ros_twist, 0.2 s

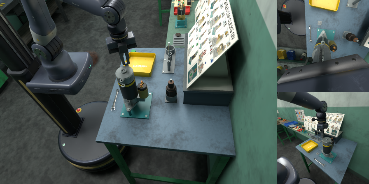R 464 -69 256, -1 -1 -100, 91 40 -2, 9. Base. Camera 705 -664 793, -22 61 -76, 97 17 -14

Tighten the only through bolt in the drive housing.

twist: {linear: {x: 0.000, y: 0.000, z: 0.000}, angular: {x: -0.03, y: -0.01, z: -2.06}}
gripper: {position: 0.000}
cmd_vel: {linear: {x: 0.000, y: 0.000}, angular: {z: 0.00}}
